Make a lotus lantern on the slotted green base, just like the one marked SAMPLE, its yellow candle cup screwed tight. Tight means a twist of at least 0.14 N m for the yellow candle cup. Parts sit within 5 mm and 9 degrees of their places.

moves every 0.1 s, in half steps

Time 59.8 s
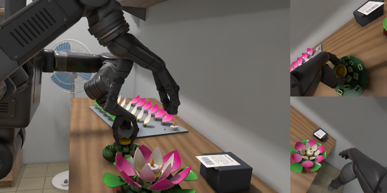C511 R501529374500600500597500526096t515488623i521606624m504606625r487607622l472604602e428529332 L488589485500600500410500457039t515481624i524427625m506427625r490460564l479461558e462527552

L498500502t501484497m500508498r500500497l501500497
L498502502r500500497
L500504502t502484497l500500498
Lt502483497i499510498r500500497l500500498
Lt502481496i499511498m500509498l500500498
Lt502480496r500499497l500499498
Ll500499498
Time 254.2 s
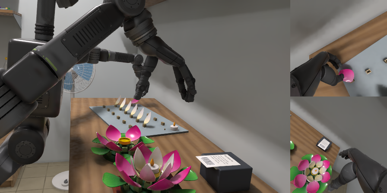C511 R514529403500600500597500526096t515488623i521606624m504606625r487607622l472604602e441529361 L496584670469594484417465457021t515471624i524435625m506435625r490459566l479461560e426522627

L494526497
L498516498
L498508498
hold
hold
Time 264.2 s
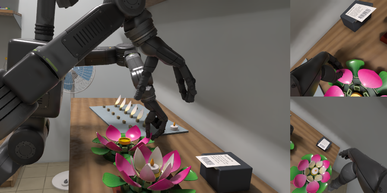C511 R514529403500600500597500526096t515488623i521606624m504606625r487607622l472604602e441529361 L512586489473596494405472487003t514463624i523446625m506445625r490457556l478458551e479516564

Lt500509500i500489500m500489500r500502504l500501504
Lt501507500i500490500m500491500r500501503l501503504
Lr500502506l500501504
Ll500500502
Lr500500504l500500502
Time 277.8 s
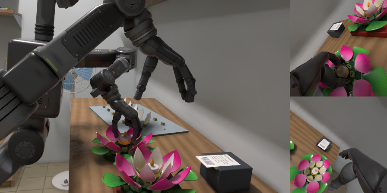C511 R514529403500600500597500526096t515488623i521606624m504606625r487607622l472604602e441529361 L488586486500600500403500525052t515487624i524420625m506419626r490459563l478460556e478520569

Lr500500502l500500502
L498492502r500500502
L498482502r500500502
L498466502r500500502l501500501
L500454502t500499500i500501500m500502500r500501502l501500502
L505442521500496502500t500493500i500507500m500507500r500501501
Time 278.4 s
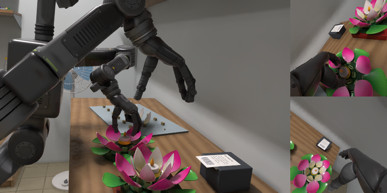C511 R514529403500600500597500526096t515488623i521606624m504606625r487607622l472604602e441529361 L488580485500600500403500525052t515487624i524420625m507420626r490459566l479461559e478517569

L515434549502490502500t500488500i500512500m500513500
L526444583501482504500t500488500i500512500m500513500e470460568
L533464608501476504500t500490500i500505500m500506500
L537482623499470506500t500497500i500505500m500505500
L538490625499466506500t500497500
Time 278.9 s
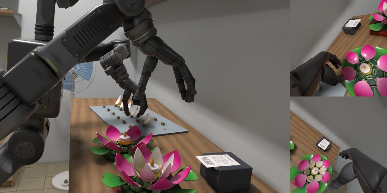C511 R514529403500600500597500526096t515488623i521606624m504606625r487607622l472604602e441529361 L495569507497600500400497508025t515473624i524432625m507433626r490460566l479461560e470510589

L538494625501466508500t500498499m500503499e446500581
L538496625501466508500t500501500m500501500e443496573
L538498625501464506500t500497499i499502499m500502499
L538498627499464506500t501489497i499506498m499505498r500500498l500500498
L538502629499466506500t501481494i499509497m499509496r500500497l500500497
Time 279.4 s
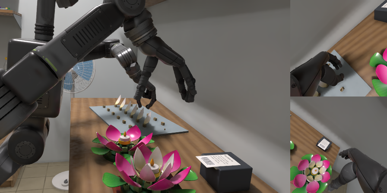C511 R514529403500600500597500526096t515488623i521606624m504606625r487607622l472604602e441529361 L505568539490599497403490476016t516469623i523438625m506438625r490460566l479461560e455512608

L537506625499468506500t499503501i500498501m500498501r500500499l500500499
L532518616499472504500t499509503r500500502l500500501e457508534
L528530601499478504500r500500502
L517532567500486502500
L506528531m500499500
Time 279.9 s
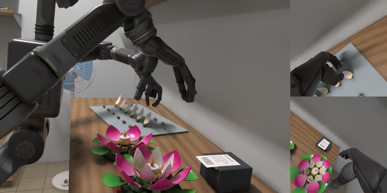C511 R514529403500600500597500526096t515488623i521606624m504606625r487607622l472604602e441529361 L513574566487599493411485456019t515471624i523436625m506436625r490460566l479460559e444515617

L499518508
hold
hold
hold
L496512499500498500500
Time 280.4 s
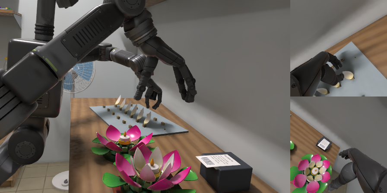C511 R514529403500600500597500526096t515488623i521606624m504606625r487607622l472604602e441529361 L513576566487599494412486455020t515471624i523436625m506436625r490460566l479460559e444517618

L494528499
L494538499
L496536499
L496532501
L496526501
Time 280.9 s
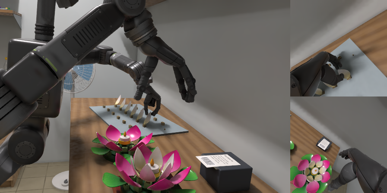C511 R514529403500600500597500526096t515488623i521606624m504606625r487607622l472604602e441529361 L512585566487599494412486455020t515471624i523436625m506436625r490460566l479460559e445521617

L498518502
L498510502
hold
hold
hold
Lt500495500i500505500m500505500
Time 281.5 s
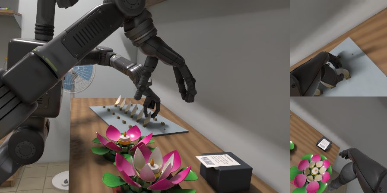C511 R514529403500600500597500526096t515488623i521606624m504606625r487607622l472604602e441529361 L512588566487599494412486455020t515471624i523436625m506436625r490460566l479460559e445522617

hold
Lt500495500i500506500m500505500
Lt500496500i500506500m500505500
Lt500496500i500506500m500505500
Lt500496500i500506500m500505500
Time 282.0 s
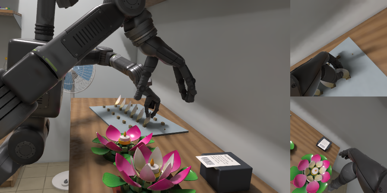C511 R514529403500600500597500526096t515488623i521606624m504606625r487607622l472604602e441529361 L512588566487599494412486455004t515464624i523445626m506444626r490460566l479460559e445522618

Lt500496500i500505500m500506500
Lt500496500
L500498500
L500494500t500495498i499504498m500502498
L500490502t501489496i499507497m499504497r500500497l500500498
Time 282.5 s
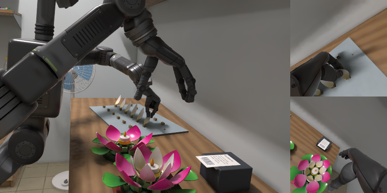C511 R514529403500600500597500526096t515488623i521606624m504606625r487607622l472604602e441529361 L512587566487599494412486455000t515461625i524449626m506448626r490460566l479460559e445522617

L498484502t501485494i498508497m499506496
L498480502r500500497l501500497
L498474502m500507497r500500497
L500478502t502487495i498508497r500500497l501499498e498484502
Lr500500497l500500498
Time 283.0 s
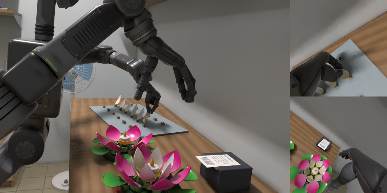C511 R514529403500600500597500526096t515488623i521606624m504606625r487607622l472604602e441529361 L512582566487599494412486455000t515460624i524449626m507449625r490460561l479460555e444520618

hold
Lm499506497r500499497l500500498
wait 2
Lr499499498l500499498
hold
L500500502
Lt502486495r500498499l500499499
hold
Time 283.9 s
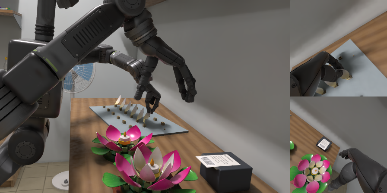C511 R514529403500600500597500526096t515488623i521606624m504606625r487607622l472604602e441529361 L512582566487599494412486455000t515460624i524450626m506449625r490458556l478458551e445519618

hold
L498482500500502500500
L496466487500510500500
L489450452500526498500
L479446410500544498500
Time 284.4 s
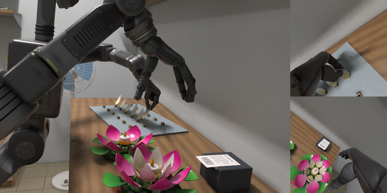C511 R514529403500600500597500526096t515488623i521606624m504606625r487607622l472604602e441529361 L511575559487599495407487466000t515461624i524450626m506449625r490457556l478458551e445517617

L473450379500558498500e537470469
L471464366500568500500e544474464
L469472362498576500500e549482455
L467478364498580500500e549490455
L467476362498586498500e552492447
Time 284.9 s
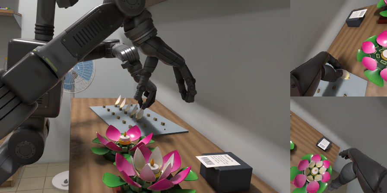C511 R514529403500600500597500525096t515488623i521606624m504606625r487607622l472604602e441529361 L502567524488599504405487530000t515460624i524450626m506449625r490457556l478458551e456511606

L467478362496586497500e556496435
L469478362496584499500
L468480360496584499500
L468486360496578499500
L467500362496574499500
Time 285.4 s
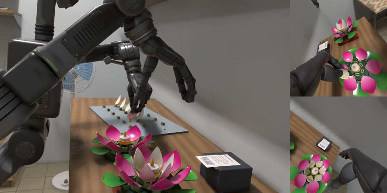C511 R514529403500600500597500525096t515488623i521606624m504606625r487607622l472604602e441529361 L494562488494599510451489586000t515460624i524450626m506449625r490457556l478458551e471512586

L471530379498566502500
L476560402498554502500e535548410
L486570441496532499500
L495560481498512500500
L500542502498502500500
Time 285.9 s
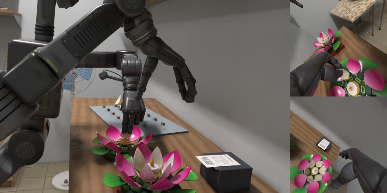C511 R514529403500600500597500526096t515488623i521606624m504606625r487607622l472604602e441529361 L490576471497599511482489598000t515460624i524450626m506449625r490457556l478458551e479522567

L499526504
L499512504
hold
hold
L500498502
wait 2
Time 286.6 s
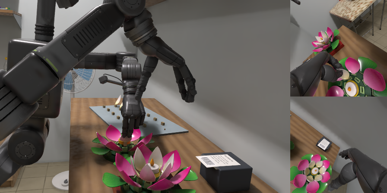C511 R514529403500600500597500526096t515488623i521606624m504606625r487607622l472604602e441529361 L490579471497599510481490598000t515460624i524450626m506449625r490457556l478458551e479524568

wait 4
L498500502
L498504500498502498500
L498508500
L500510502
L500510502
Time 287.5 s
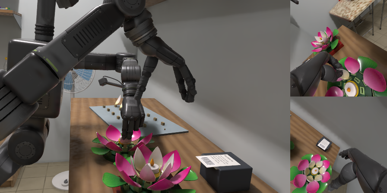C511 R514529403500600500597500526096t515488623i521606624m504606625r487607622l472604602e441529361 L490581471498600509482491598000t515460624i524450626m506449625r490457556l478458551e479526568

L500510502
L498510502
L497510504
L499508504
L499506504
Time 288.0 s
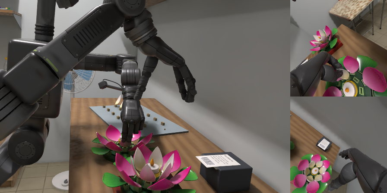C511 R514529403500600500597500526096t515488623i521606624m504606625r487607622l472604602e441529361 L490584471498600509482491598000t515460624i524450626m506449625r490457556l478458551e479527568

hold
hold
L500500502
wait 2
Lt502489496i498507497m500505497
Lt501496499i499503499m500502499
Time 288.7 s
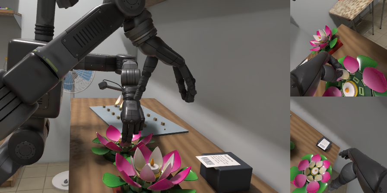C511 R514529403500600500597500526096t515488623i521606624m504606625r487607622l472604602e441529361 L490584471498600509482491598000t515460624i524450626m506449625r490457556l478458551e479528568

Lt500501500i500499500m500499500
Lt500501500i500499500
Lt500502500i500498500m500498500
Lt500502500i500498500m500498500
Lt500505500i500494500m500494500r500501501l500500501
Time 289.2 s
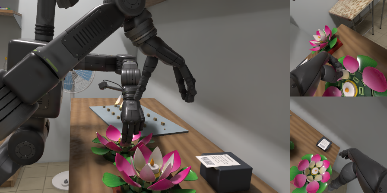C511 R514529403500600500597500526096t515488623i521606624m504606625r487607622l472604602e441529361 L490584471498600509482491598001t515463624i524447626m506446625r490457556l478458551e479528568

Lt500509500i500487500m500489500r500502504l500502504
Lt500507500i500490500m500491500r500501503l500501503
Lt500504500r500501506l501502505
Ll500500503
Ll500500503
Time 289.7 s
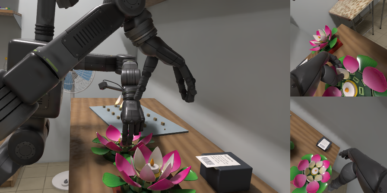C511 R514529403500600500597500526096t515488623i521606624m504606625r487607622l472604602e441529361 L490584471498600509482491598020t515471624i524436626m506436625r490459562l478460556e479528568

Lr500500502l500500502
L498490500r500500502
L498478500r500500502
L498462498l501500501
L500450500r500501501
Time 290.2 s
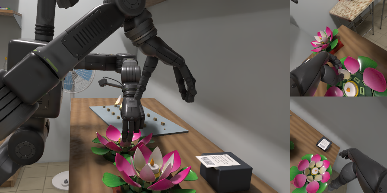C511 R514529403500600500597500526096t515488623i521606624m504606625r487607622l472604602e441529361 L490580471498600509482491598020t515471624i524436626m506436625r490459565l478460558e479526568

L504438529500486500500r500501501e493456523
L510432568500470500500l500501501e479444560
L513446603500458500500
L512470623502452502500
L515486634502444502500
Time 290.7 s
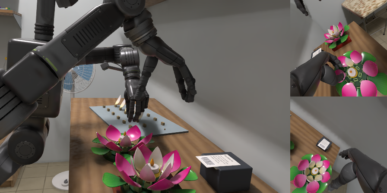C511 R514529403500600500597500526096t515488623i521606624m504606625r487607622l472604602e441529361 L492567489495600509456490589020t515471624i524436626m506436625r490460566l478461560e472516585

L517494632502440500500
L515498632502436500500e435486588
L515498634502432502500e429486583
L515498634502432502500e429490573
L515498634504432503500
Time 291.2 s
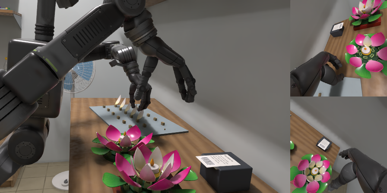C511 R514529403500600500597500526096t515488623i521606624m504606625r487607622l472604602e441529361 L497566523490599505414489550020t515471624i524436626m506436625r490460566l478461560e454513609

L515500634504432503500
L515500636502430502500
L515500634502434502500e435502541
L515500634502436502500e438500536
L515506636502440502500e443504528
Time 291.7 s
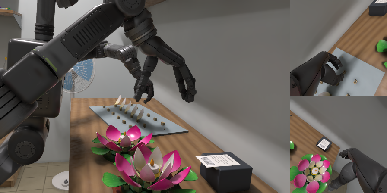C511 R514529403500600500597500526096t515488623i521606624m504606625r487607622l472604602e441529361 L501566557487599498401487492020t515471624i524436626m506436625r490460566l478461560e437514622

L513514631502446502500e446510526
L511528619502454502500
L506542598500462502500
L502542559500476500500
L501532524
